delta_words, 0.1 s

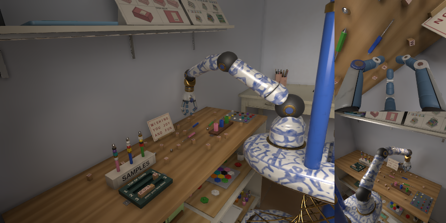R 99 451 1281, -11 99 5, -90 -12 42, 30, tips 0 -23 147, 20 12 146, -21 11 146. Base. Camera 546, -3 32 95, 100 9 0

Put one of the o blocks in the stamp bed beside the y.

R right 19 down 7 away 61 cw 7 open 1t500500500i500500500m501500500 B500500500
